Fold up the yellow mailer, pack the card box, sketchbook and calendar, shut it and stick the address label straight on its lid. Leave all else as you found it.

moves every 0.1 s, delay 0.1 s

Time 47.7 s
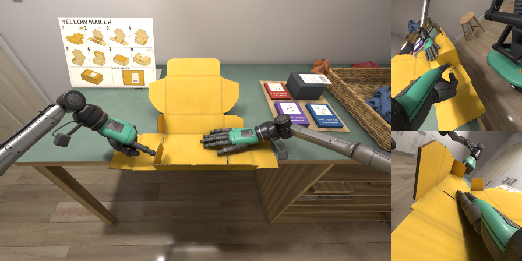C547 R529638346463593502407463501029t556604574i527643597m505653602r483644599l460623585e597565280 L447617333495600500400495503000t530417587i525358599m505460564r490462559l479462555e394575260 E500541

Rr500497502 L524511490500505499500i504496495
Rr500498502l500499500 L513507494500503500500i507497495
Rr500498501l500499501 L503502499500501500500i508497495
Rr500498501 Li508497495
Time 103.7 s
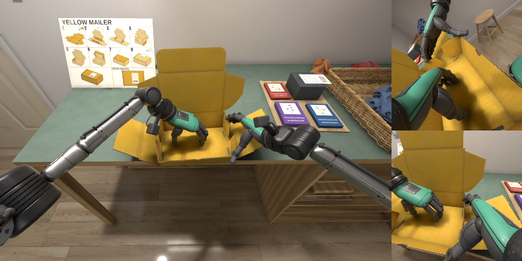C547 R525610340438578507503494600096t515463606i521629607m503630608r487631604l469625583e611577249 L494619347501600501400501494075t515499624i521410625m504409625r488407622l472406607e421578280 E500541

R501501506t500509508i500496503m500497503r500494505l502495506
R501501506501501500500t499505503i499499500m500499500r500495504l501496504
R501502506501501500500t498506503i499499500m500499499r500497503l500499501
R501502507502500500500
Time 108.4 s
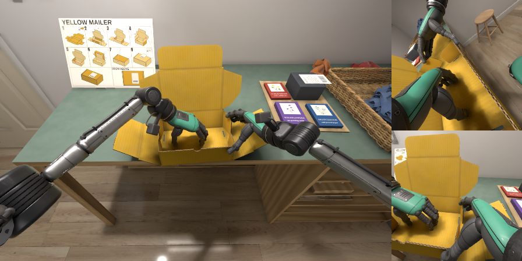C547 R527608346438578513506488599096t516479618i522616618m504618618r488614618l472611597e610577250 L494619347501600501400501494075t515499624i521410625m504409625r488407622l472406607e421578280 E500541

R499503497498499500500t499509503i499496502m501496502l500499501
R500503497498499500500t500509503i499495502m501496502r500498501l500499501
R500503496497499500500t500509503m501496502l500499501
R500503496t500509503i499496502m501495502r500498501l500498501
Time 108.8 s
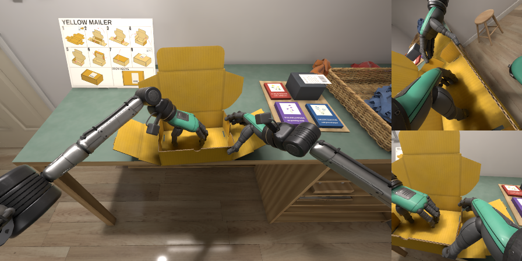C547 R527609344438578511505490599096t515485620i522612620m503616619r488612619l472610599e611576250 L494619347501600501400501494075t515499624i521410625m504409625r488407622l472406607e421578280 E500541

Rr500498501l500498501
Rt499503501r500498501l500498501
Rt499499500i499500500m501497502r500497501l500498502
R499501501499500500500t500497499i499501500
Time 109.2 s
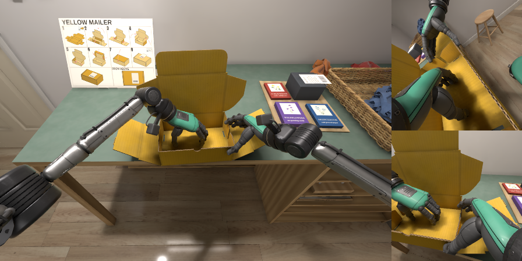C547 R527609343438578509505492600096t516492623i522607622m503613621r488609620l472607600e612576249 L494619347501600501400501494075t515499624i521410625m504409625r488407622l472406607e421578280 E500541

Rt500496499i499502500r499498501l500498502
Rt500497499r499498501
R500501502t500497499i499502499
hold
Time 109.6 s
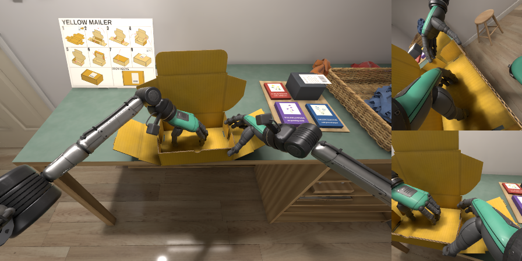C547 R527609342438578509505492600096t515487622i522607623m503613622r487607621l472604602e612576249 L494619347501600501400501494075t515499624i521410625m504409625r488407622l472406607e421578280 E500541

hold
hold
L499504500t500499501i500498500
L498500500t500501501i500496500m500497501r500498500l500498499
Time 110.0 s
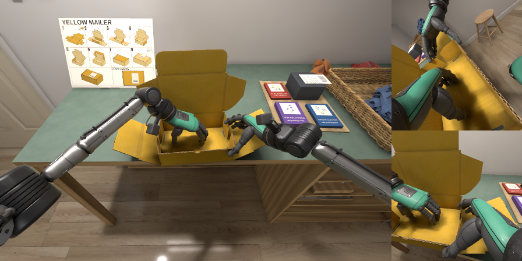C547 R527609343438578509505492600096t515485621i522607622m503613622r487606622l472603603e612576249 L494619347501600501400501494075t515499624i521410625m504409625r488407622l472406607e421578280 E500541

Rt500499500i499502499 L499499500t500504500i500495500m500495500r500496500l500497499
Li500496500m500495500r500496500l500496498
Lt500503500m500495500r500497500l500498499
L500499500
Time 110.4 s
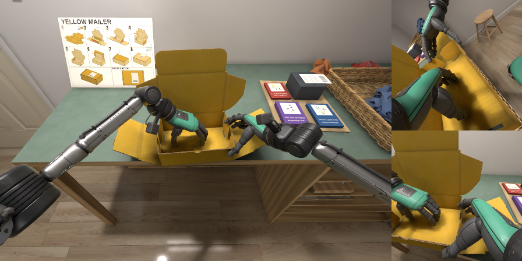C548 R527609342438578509505492600096t515484621i523608622m503613622r487606622l472603603e612575249 L493619346500600500400500494082t515502624i521405625m504405625r488404622l472403606e421578280 E500541

Ri498502500 Lm500499500
hold
hold
L500500501
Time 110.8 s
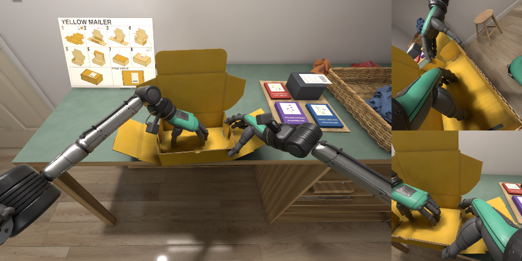C548 R527609342438578509505492600096t515484621i523608623m503613622r487606622l472603603e612575249 L493619346500600500400500494085t515503625i521404625m504403625r487403622l473405607e421578280 E500541

hold
hold
hold
L499478502t500496500i500506500m500506500r500505500l500506502
L498456503500499500500t500490500i500511500m500512500r500511500l500511502
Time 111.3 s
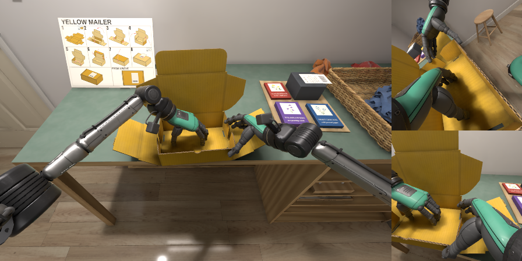C548 R527609342438578509505492600096t515484621i523608623m503613622r487606622l472603603e612575249 L493619346500600500400500494085t515503625i521404625m504403625r487403622l473405607e421578280 E500541

L497447503500498500500t500489500i500512500m500512500r500511500l500506502
L495450502500498499500t500490500i500505500m500506500r500510500l499503500
L482457501500498498500t500497500i500504500m500505500r500505500l499501500e485485504
L468466500500499496500t500498500i500503500e476488496
